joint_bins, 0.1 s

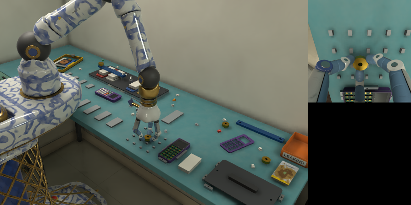R joints 36 49 -32 114 50 31 -72, 251 -367 822, 0 0 -100, 85 -53 0, 25, tips 0 -20 147, 19 11 147, -17 10 146. Torso joints 581. Base. Camera -449 -952 1516, 67 54 -51, 63 -77 2

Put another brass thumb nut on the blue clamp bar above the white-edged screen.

125 124 124 129 124 132 131 18 128 128 128 128 128 128 128 128 128 128 128 128 128
